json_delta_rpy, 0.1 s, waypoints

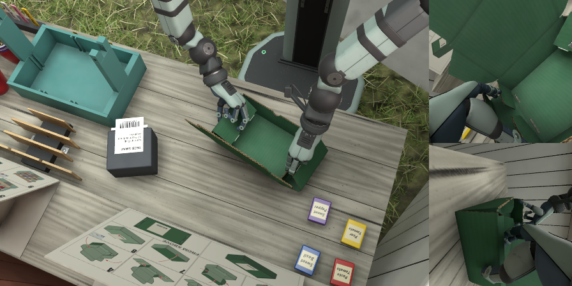R 503 -84 52, 61 3 -79, 11 99 13, 46, tips 13 10 105, 20 69 105, 5 69 105, -8 34 56. L 536 111 83, -15 1 -99, -98 12 15, 81, tips 12 11 103, 20 -88 105, 5 -90 105, -8 -34 56. Base. Camera 920 149 1111, -30 -22 -93, -36 93 -10

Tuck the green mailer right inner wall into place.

{"right": {"position": {"x": 0.8, "y": -0.5, "z": -0.8}, "rotation": {"roll": -0.4, "pitch": -0.2, "yaw": -0.6}, "grip": 0.56, "thumb": {"thumb_x": 0.1, "thumb_y": 0.2, "thumb_z": 0.0}, "index": {"index_x": 0.1, "index_y": -0.7, "index_z": 0.1}, "middle": {"middle_x": 0.0, "middle_y": 0.5, "middle_z": 0.0}, "ring": {"ring_x": 0.0, "ring_y": 0.0, "ring_z": 0.1}}, "left": {"position": {"x": -1.3, "y": -0.3, "z": -5.7}, "rotation": {"roll": 0.0, "pitch": 0.0, "yaw": 0.4}, "thumb": {"thumb_x": 0.0, "thumb_y": 0.0, "thumb_z": 0.7}, "index": {"index_x": 0.2, "index_y": -1.9, "index_z": -0.7}, "middle": {"middle_x": 0.0, "middle_y": 0.1, "middle_z": 0.0}, "ring": {"ring_x": 0.0, "ring_y": 0.2, "ring_z": -0.2}}, "base": {"forward": 0.0, "left": 0.1, "turn_left": 0.0}}
